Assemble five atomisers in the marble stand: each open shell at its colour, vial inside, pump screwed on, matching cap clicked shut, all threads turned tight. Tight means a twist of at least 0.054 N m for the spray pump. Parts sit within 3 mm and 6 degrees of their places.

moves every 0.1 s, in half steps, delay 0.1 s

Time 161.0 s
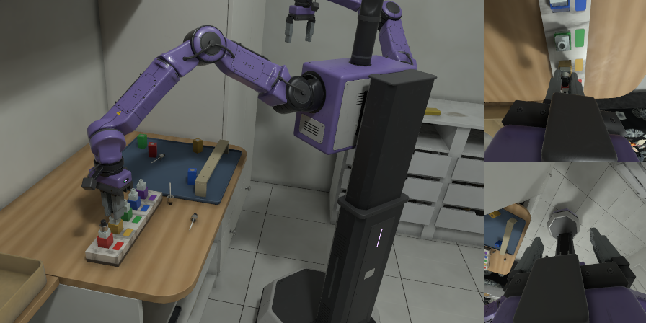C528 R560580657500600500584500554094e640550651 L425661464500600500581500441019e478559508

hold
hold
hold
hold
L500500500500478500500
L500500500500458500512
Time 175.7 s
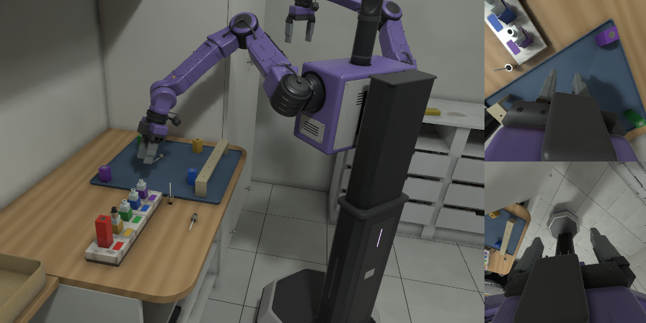C528 R560580657500600500584500554094e640550650 L429659542473593476434500576033e510565587

L512522642488458510500e564562551
L512524642486458510500e545548533
L512522640486458510500e520538519
L512526632486460510500e503534512
L508536602490468509500e487530504
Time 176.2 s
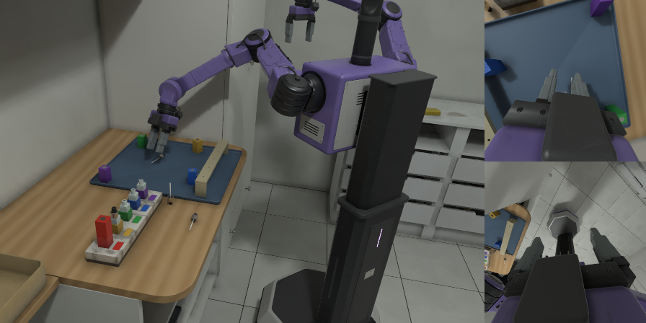C528 R560580657500600500584500554094e640550651 L432663567475589462418502557033e519574594

L506546567e475526499
L503542532499488502500
hold
hold
hold
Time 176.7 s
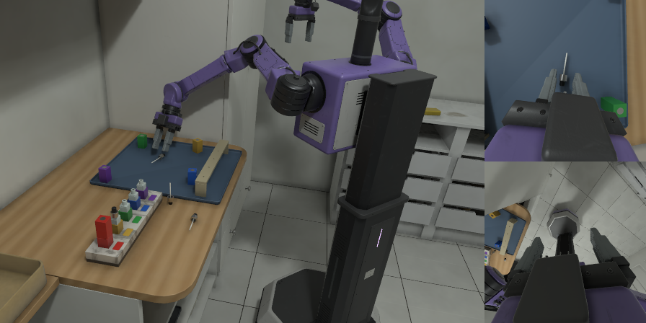C528 R560580657500600500584500554094e640550651 L433671581479586454410501544033e516579594

hold
hold
L502508499499500502500
L503518497e502506501
L505534496497500503500e491510498
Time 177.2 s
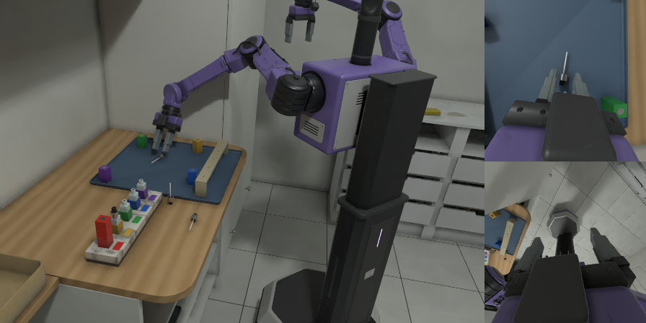C528 R560580657500600500584500554094e640550651 L433672581478586454410500544033e516580594

L503542497e482510495
L502536499e482508495
Le489506497
hold
L500500500500500500479
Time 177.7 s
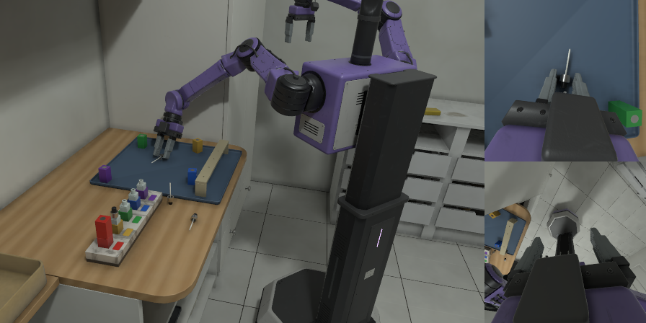C528 R560580657500600500584500554094e640550651 L434678581477586453410500544033e513581594

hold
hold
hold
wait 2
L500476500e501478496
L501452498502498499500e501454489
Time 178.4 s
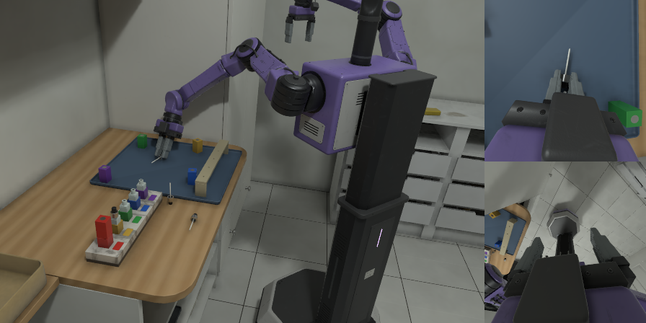C528 R560580657500600500584500554094e640550651 L434678581478586453410500544019e513581594

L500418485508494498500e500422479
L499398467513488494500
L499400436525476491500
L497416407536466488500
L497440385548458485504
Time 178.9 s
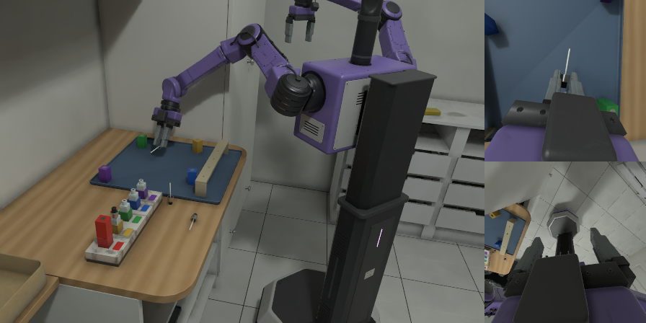C528 R560580657500600500584500554094e640550651 L434661575483590459407499537019e511563586

L496454374554454485500
L498462372557454488500
L498464372556452493500
L498464372555452497500e453428345
L498464372556452501500e464442340
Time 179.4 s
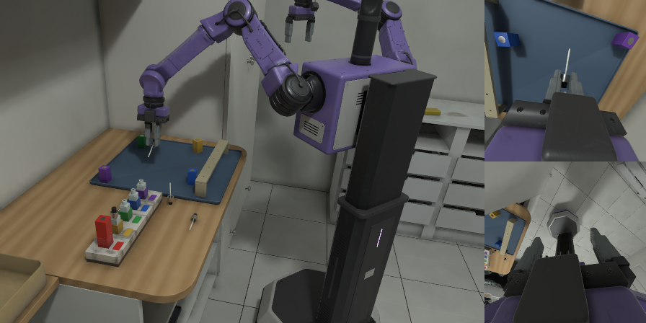C528 R560580657500600500584500554094e640550651 L432652551499600492400499506019e497543559

L495464371555454505500e477452334
L495466371556454507500e487464342
L495466371555454512500e493480363
L495464371554452514500e496494389
L493462371553452519500e495502408
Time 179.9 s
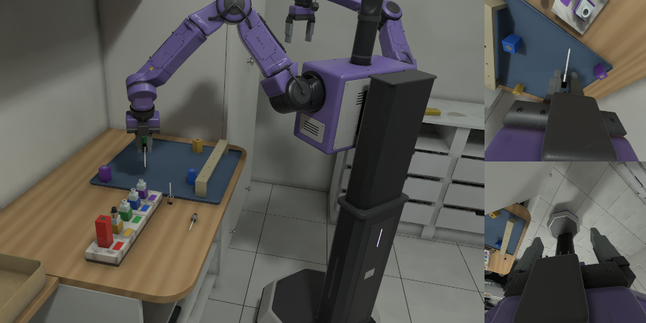C528 R560580657500600500584500554094e640550651 L431645525492595530404500474019e494536529

L491460372552452523500e492510417
L489460370549452528500e489518422
L488460368548452530500e487524425
L488460366545452533500e484530428
L489466370543454536500e482538428
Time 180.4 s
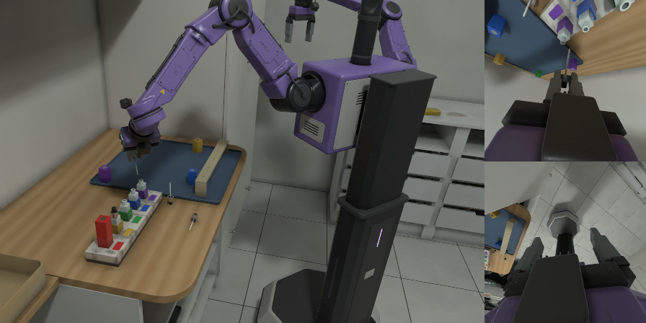C528 R560580657500600500584500554094e640550651 L429637499464576554418500443019e492540514

L490492382537458535500e472552431
L492524403529464531500e465564435
L495552437518476520500e458568454
L497564468e458562474
L499550488e469544492
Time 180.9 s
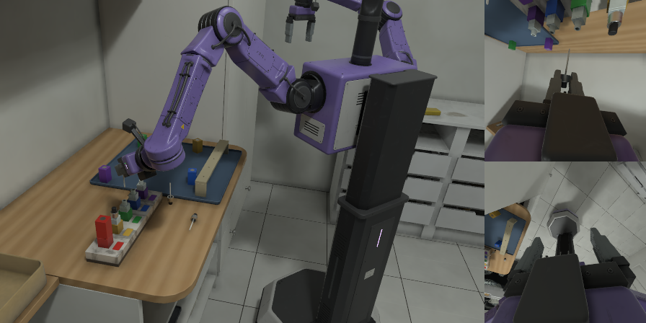C528 R560580657500600500584500554094e640550651 L427639479437554556434500425019e485551502

L499528498501498502500e483524499
hold
hold
hold
hold
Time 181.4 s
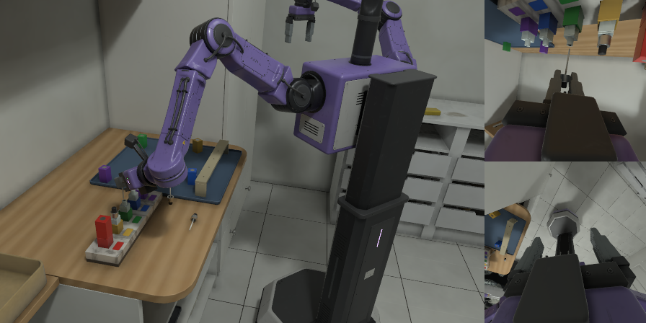C528 R560580657500600500584500554094e640550651 L427644478435553555435500424019e483554502

L500502500
L500504500e495506504
L502506499e491510505
L502510499e488514508
L502512501e487514506
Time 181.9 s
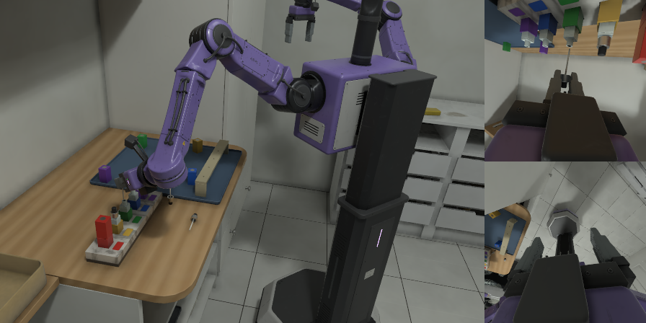C528 R560580657500600500584500554094e640550651 L427644478435553555435500424019e483555502

L501514502e488516503
L500514500e490514501
L500514500e491514498
L500514500e491514498
L500516500e491516498
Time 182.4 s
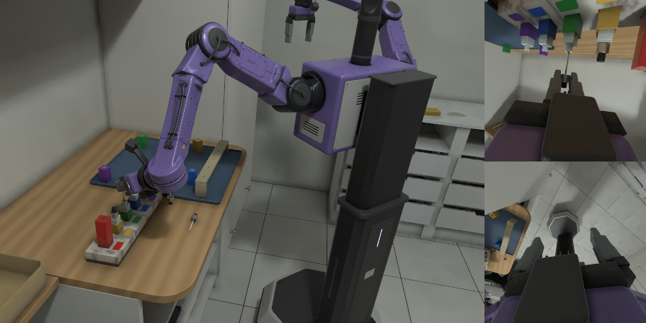C528 R560580657500600500584500554094e640549651 L427647478435553555435500424019e480558503

L500516500e491516498
L500516500e493514498
L502514499e493514498
L502516499e494514500
L502516499e494514500
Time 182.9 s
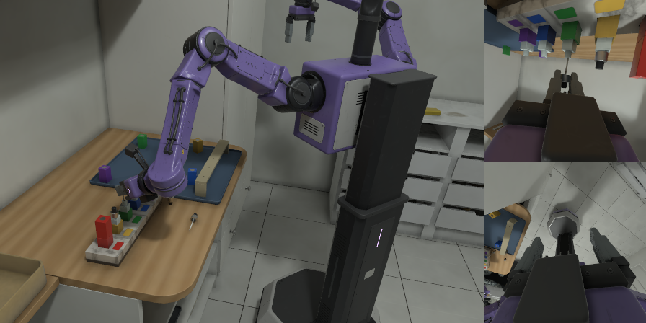C528 R560580657500600500584500554094e640550651 L427650478435553555435500424019e479561503

L500516500e493514498
L500514500e493514498
L500514500e493514498
L500516500e494514500
L501516502e493514498
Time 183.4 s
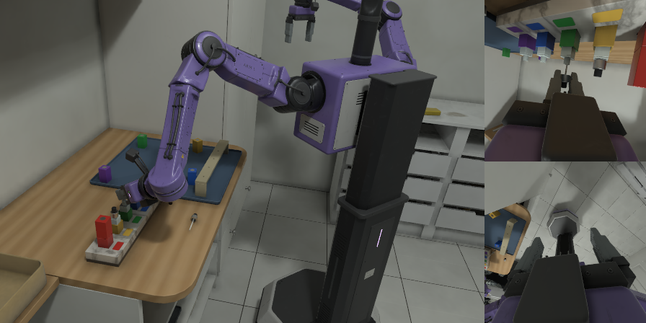C528 R560580657500600500584500554094e640550651 L427653478435553555435500424019e478563503

L501516502e494514500
L500514500e494514500
L500514500e495514497
L500514500e495512497
L500516500
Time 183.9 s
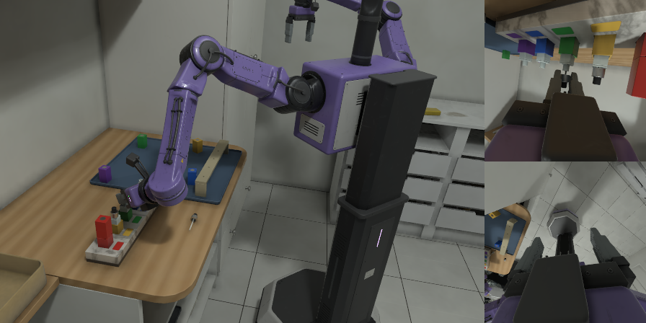C528 R560580657500600500584500554094e640550651 L427656478435553555435500424019e476565503

L500514500
hold
L500504500
hold
hold
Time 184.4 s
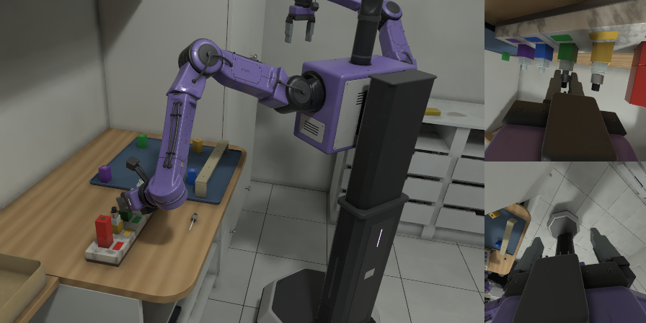C528 R560580657500600500584500554094e640550651 L427659478435553555435500424019e476567502

hold
L502500499500500500513
hold
hold
hold
